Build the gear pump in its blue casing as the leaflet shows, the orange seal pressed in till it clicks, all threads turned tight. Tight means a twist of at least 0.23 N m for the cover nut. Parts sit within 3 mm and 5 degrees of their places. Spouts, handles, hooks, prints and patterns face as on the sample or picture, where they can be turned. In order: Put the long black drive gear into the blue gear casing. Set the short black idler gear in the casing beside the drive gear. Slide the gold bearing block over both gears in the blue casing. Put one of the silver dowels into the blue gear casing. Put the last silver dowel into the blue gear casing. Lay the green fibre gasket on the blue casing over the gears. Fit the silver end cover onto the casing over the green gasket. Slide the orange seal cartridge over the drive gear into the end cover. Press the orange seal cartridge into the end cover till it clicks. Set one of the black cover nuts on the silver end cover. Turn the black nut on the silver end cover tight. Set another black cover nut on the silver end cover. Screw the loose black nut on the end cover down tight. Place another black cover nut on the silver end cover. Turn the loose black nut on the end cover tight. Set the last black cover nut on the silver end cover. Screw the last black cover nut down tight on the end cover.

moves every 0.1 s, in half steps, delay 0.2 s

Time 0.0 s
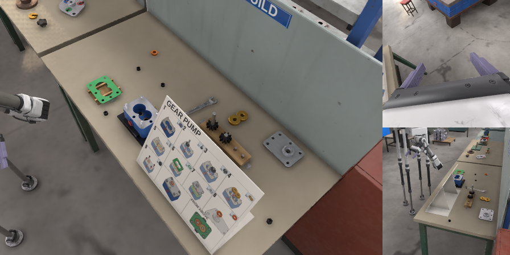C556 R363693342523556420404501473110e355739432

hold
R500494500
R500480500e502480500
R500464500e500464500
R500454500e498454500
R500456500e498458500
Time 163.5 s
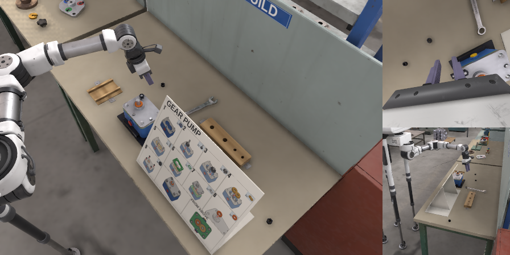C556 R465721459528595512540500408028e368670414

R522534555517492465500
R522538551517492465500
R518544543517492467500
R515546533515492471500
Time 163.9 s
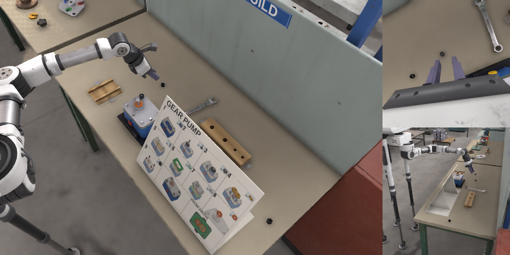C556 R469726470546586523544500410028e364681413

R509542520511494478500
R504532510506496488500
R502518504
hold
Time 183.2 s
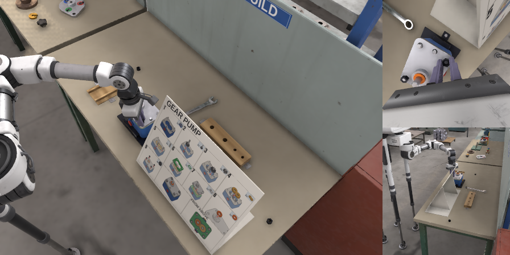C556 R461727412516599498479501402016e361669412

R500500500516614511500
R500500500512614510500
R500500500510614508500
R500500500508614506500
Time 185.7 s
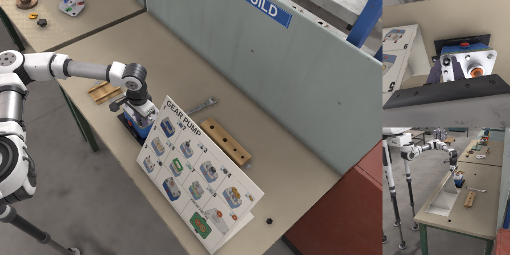C556 R461727412500600500422500562026e371667415

R500500500496384494500
R500500500494386492500e478508495
R500500500492386490500
R502500500490386490500
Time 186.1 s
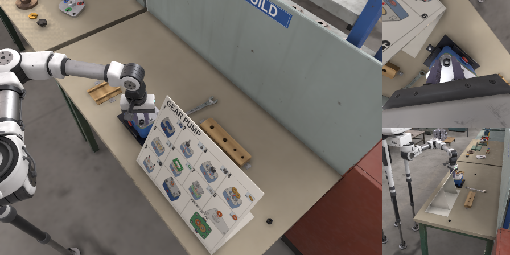C556 R461727412503600500401503487026e369665414

R500500500486386489500
R500500500484386489500
R500500500484386491500
R500500500482386495500
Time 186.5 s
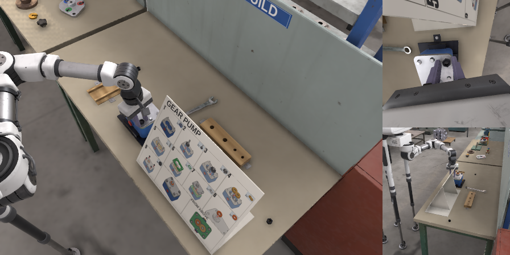C556 R461727412512599498441506419026e364667413

R500500500482388499500e496500498
R500500500484388507500
R500500500485386513500
R500500500485386515500
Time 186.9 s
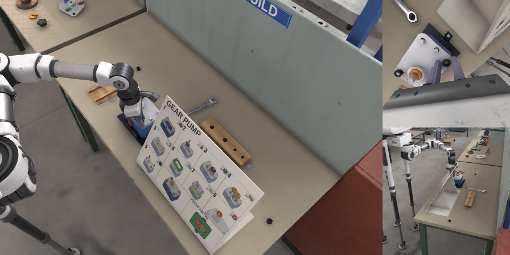C556 R461727412516599499517496401026e361667412

R500500500489386514500
R498500500491386514500
R498500500495386514500
R500500500497386514500
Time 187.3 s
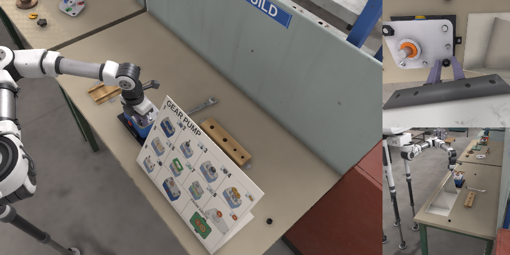C556 R461727412508600499583493444026e366662413

R500500500498386510500e522478501
R500500500498384506500
R500500500500384502500
R500500500500386502500
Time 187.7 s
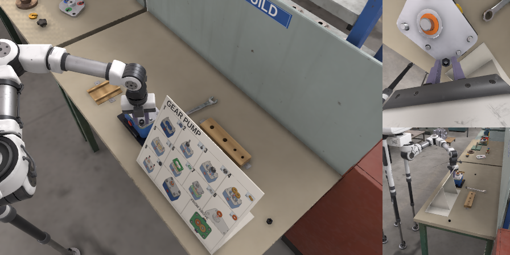C556 R461727412501600500599499511026e371656413

R500500500500410500500
R500500500500452500500
hold
hold
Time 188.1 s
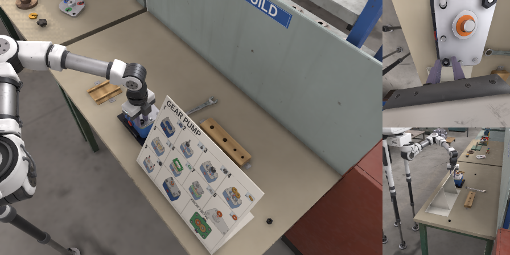C556 R461727412500600500561500579026e372651412

hold
R500500500500500500486
hold
hold
hold
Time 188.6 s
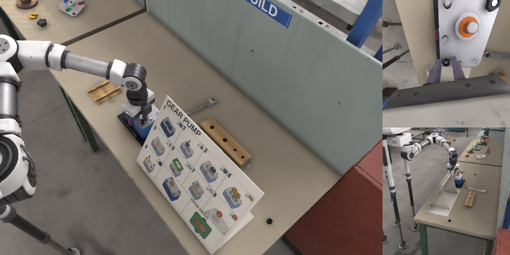C556 R461727412500600500560500580026e372651412

hold
hold
R500500500500524500500
R500500500500568500500e496520504
R500500500500600498500
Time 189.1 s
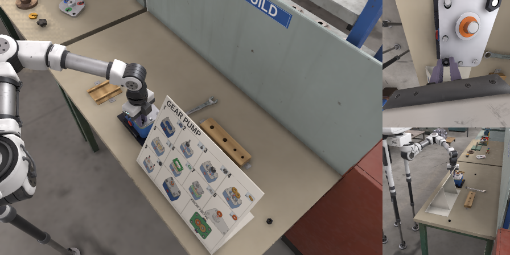C556 R461727412500600500561500580016e372651412

R500500500500612498500
R500500500500614496500
R500500500502614492500
R502500500502614488500
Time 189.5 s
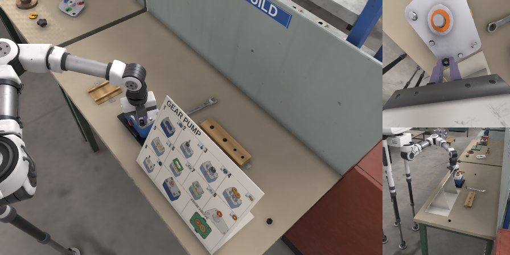C556 R461727412500600500597500523016e371655413

R502500500505614486500
R502500500507614484500
R502500500509614482500
R502500500509614482500
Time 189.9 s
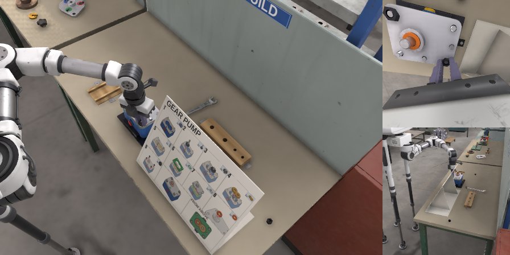C556 R461727412506600500584495446017e368659413

R502500500513614485500
R502500500515614487500
R502500500516614493500
R502500500516612501500
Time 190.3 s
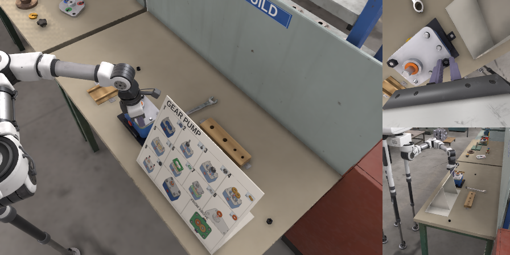C556 R461727412515599499519496402017e362665412

R502500500518612507500
R502500500518614509500
R502500500518614509500
R502500500514614509500e526502509
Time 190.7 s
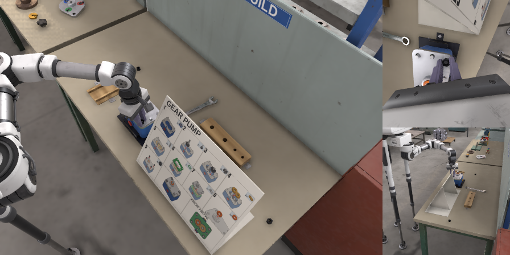C556 R461727412512599497444505417017e363667412

R500500500512614510500
R500500500508616508500
R500500500506616508500
R502500500504614504500
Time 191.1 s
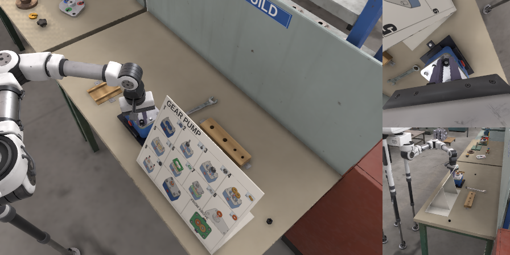C556 R461727412504600499401503484017e368667414

R502500500502614502500
R502500500500614500500
R500500500502614500500
R500500500502590500500
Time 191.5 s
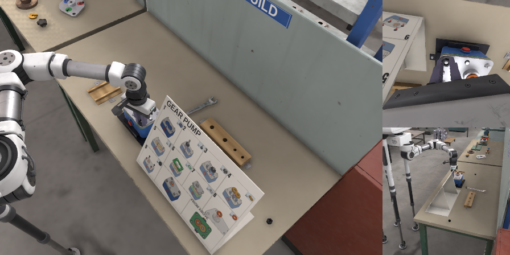C556 R461727412500600500420500560016e370667415

R500500500500548500500
hold
R502500500500502500500
hold
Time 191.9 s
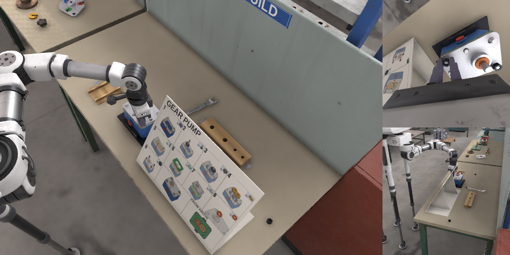C556 R461727412500600500459500591016e371667415

hold
R500500500500500500510
hold
hold
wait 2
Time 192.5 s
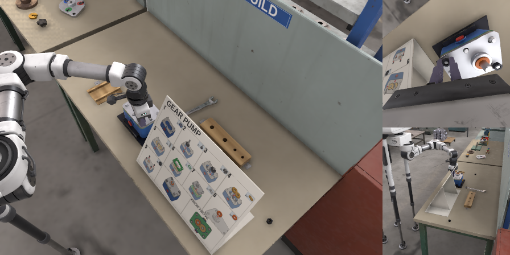C556 R461727412500600500460500592023e371667415

hold
R500500500500476500500e498508500
R500500500500432500500
R500500500500398500500
R500498500500388500500
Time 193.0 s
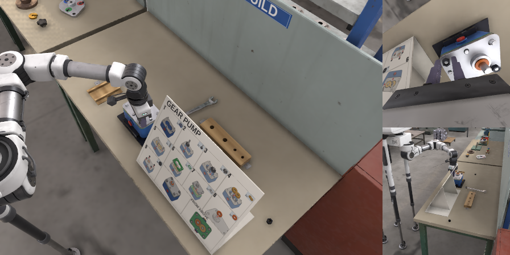C556 R461727412500600500455500589026e371668415

R500500500498386500500
R500500500498386498500
R500500500496386494500
R500500500494386492500
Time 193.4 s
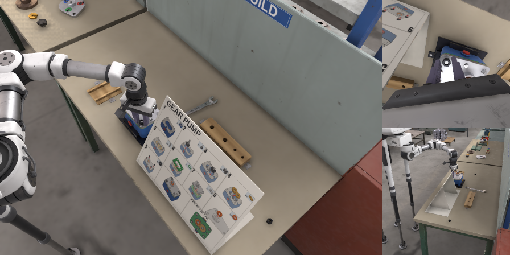C556 R461727412500600500406500535026e370666415

R500500500492384490500e474508493
R502500500490384490500
R500500500486386489500
R500498500484386489500
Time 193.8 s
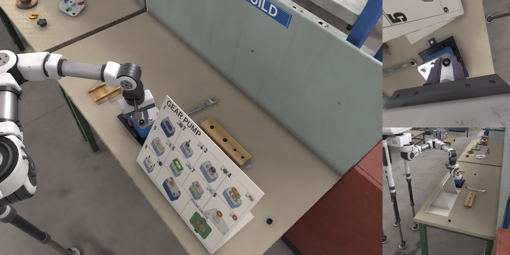C556 R461727412506600499410505457026e367666414

R500500500482388491500e474510493
R500500500482388495500
R500502500482388501500
R500502500484386509500
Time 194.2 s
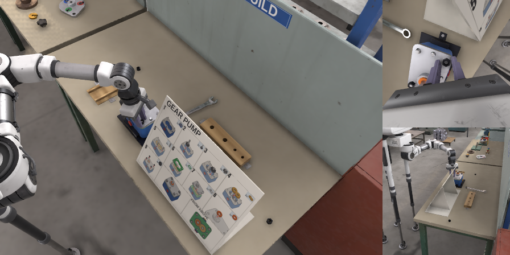C556 R461727412516599498478501402026e362667412

R500500500485386513500
R500500500487386515500
R500500500489386516500e528480507
R500500500491386514500
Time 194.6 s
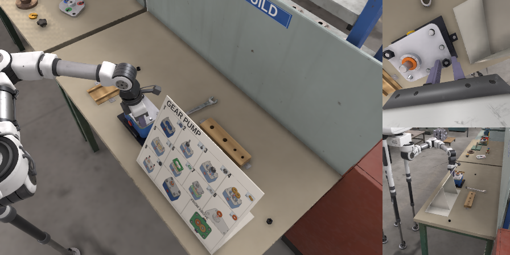C556 R461727412512599499555493417026e363664412

R500500500495386514500
R498500500497386514500
R500500500498386510500
R500500500500384504500
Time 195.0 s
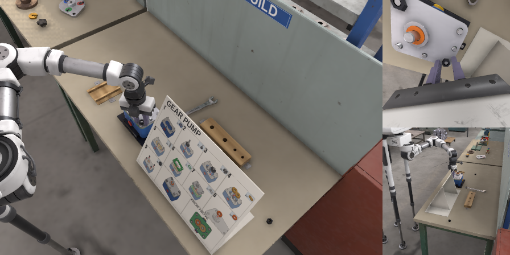C556 R461727412504600500596496472026e369659413

R500500500500384502500
R498500498500386502500
R500500500500410500500
R500500500500452500500e500496498
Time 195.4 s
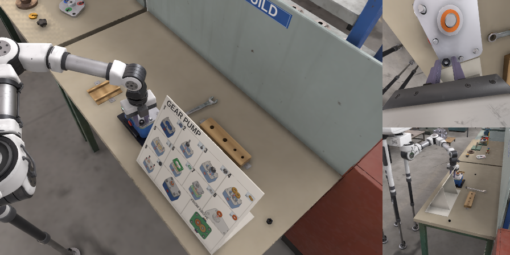C556 R461727412500600500586500551026e372654413

hold
hold
hold
R500500500500500500486
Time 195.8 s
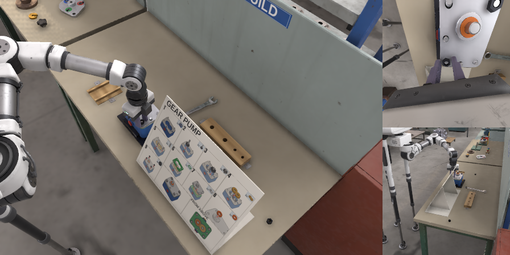C556 R461727412500600500559500581026e372652412

hold
hold
hold
hold
hold
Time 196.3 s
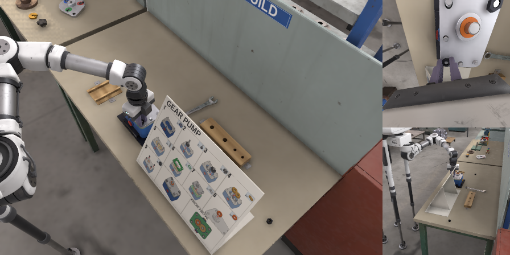C556 R461727412500600500559500581016e372652412

R500500500500526500496
R500500500500568500500
R500500500500600498500
R500500500500612498500
R500500500500614496500
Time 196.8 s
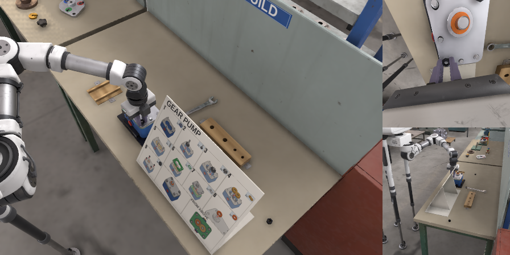C556 R461727412500600500580500560016e372653413

R502500500502614492500
R502500500502614488500
R502500500505616486500
R502500500507616484500e468538497
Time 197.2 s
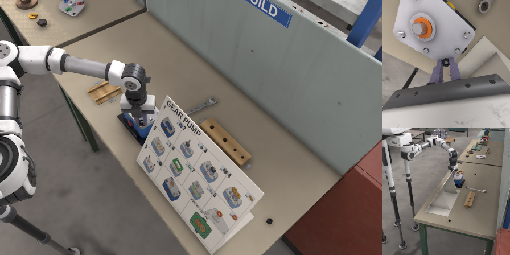C556 R461727412502600500599498485016e370657413

R502498500509614482500
R502498500509614482505
R502498500511614482500
R502498500515614487500
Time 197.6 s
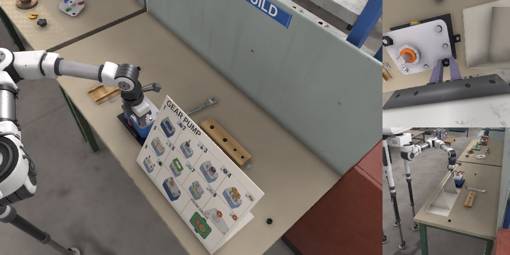C556 R461727412511599500557494418017e365663413

R502498500516612493500
R502498500518612501500
R502498500518614505500
R500500500518614509500
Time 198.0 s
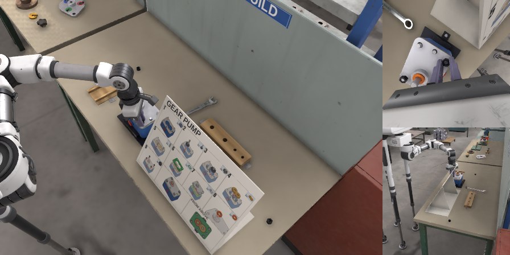C556 R461727412516599498481501402016e361668412

R500500500516614509500
R500500500514614511500
R500500500512616510500
R500500500510616508500
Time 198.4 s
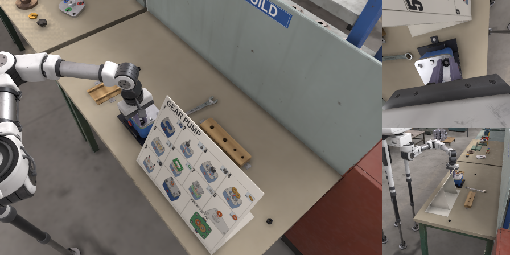C556 R461727412508600498416506446017e365667413

R500500500506614506500
R502500500504614504500
R502500500502614502500
R502500500500614500500
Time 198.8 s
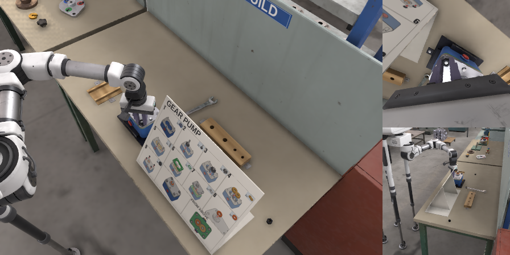C556 R461727412501600500403501524016e369666414

R502500500500616500500
R502500500500592500500
R502500500500548500500
hold
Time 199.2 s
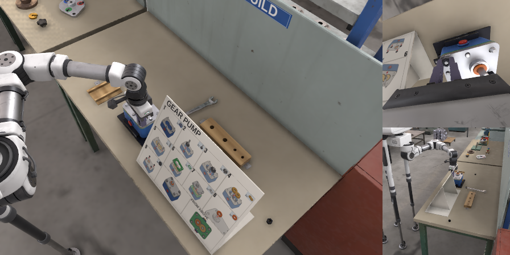C556 R461728412500600500449500586016e370667415

hold
R502500500500500500510
hold
hold
hold
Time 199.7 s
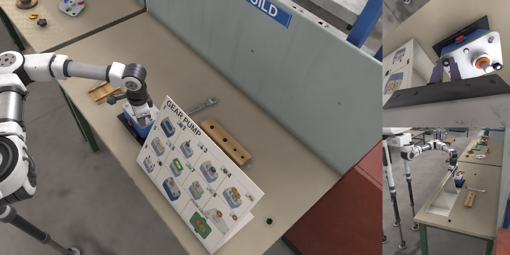C556 R461728412500600500460500592016e371668415

R500500500500492500500
R498500500500454500500e498504500
R498500500500412500500
R500502500500390500500
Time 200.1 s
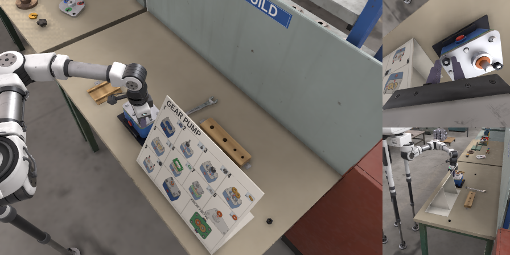C556 R461727412500600500459500591026e371668415

R500502500500386500500
R500500500498386500500
R500498500496386496500
R500498500496386492500
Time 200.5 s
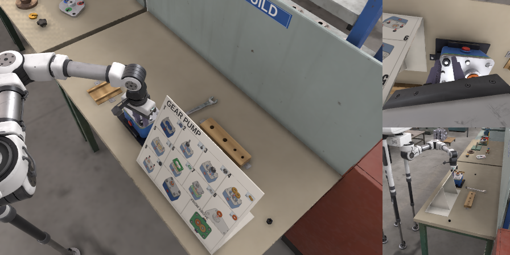C556 R461728412500600500415500553026e370667415

R500500500494386490500
R500500500490386490500e474510493
R500498498488386490500
R502498500484386489500
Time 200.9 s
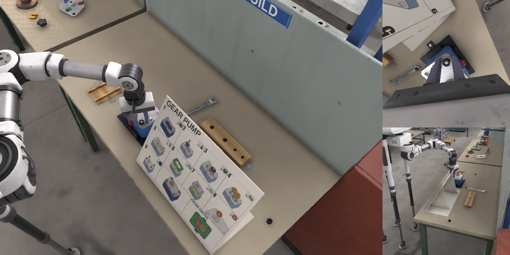C556 R461727412506600500406505467026e367666414

R500498500484386491500
R500500500482386493500
R500500500482386497500e488500496
R500500500482386505500
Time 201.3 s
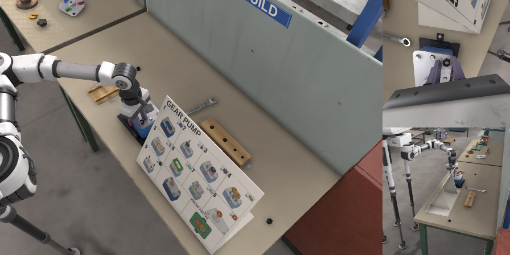C556 R461727412514599498459504409026e362667412

R500500500484388511500
R500500500487388513500
R500502500489386516500e526478507
R498502500489386516500
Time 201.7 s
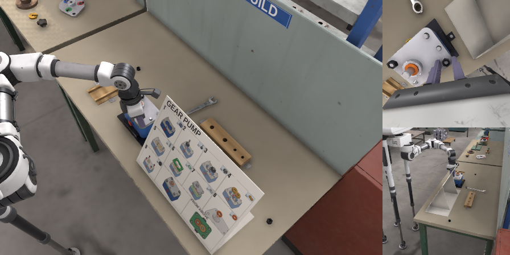C556 R461727412514599498537493407026e363665412

R500502500493386514500
R500502500498386512500
R500500500498384512500
R498500500498384508500
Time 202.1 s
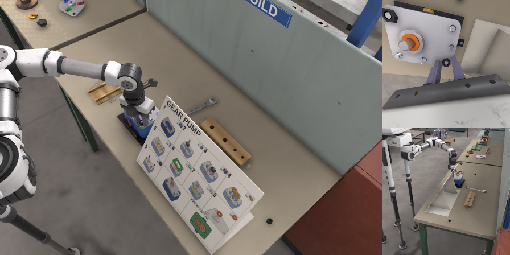C556 R461728412505600499593495462026e368660413

R500500500500386504500e508482498
R500500500500386500500
R500500500500392500500
R500500500500430500500
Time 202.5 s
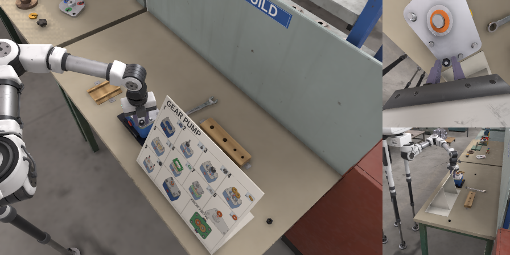C556 R461728412500600500591500541026e372655413

R500500500500472500500
R500500500
hold
R500500500500500500485
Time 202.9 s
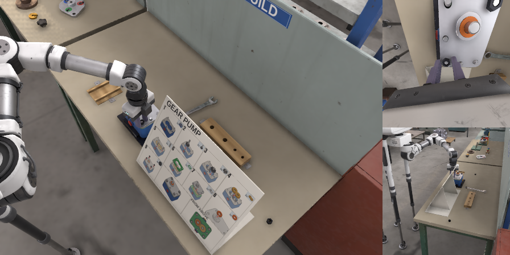C556 R461728412500600500559500581026e372652412

hold
hold
hold
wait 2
R500500500500508500500
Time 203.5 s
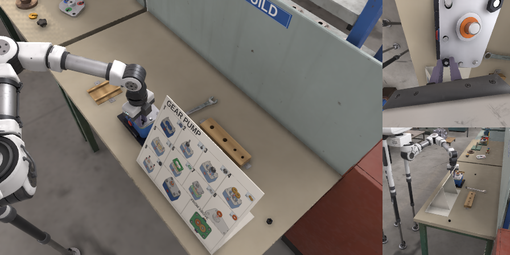C556 R461728412500600500559500581017e372652412

R500500500500546500494
R500500500500588500500
R500500500500610500500
R500500500500614498500e496524504
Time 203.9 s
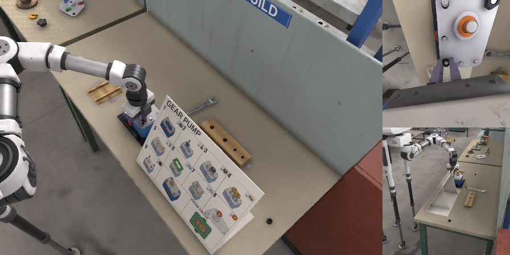C556 R461728412500600500568500573016e372653413

R502500500500614494500
R502500500502616490500
R502498500503616486500
R502498500505616484500
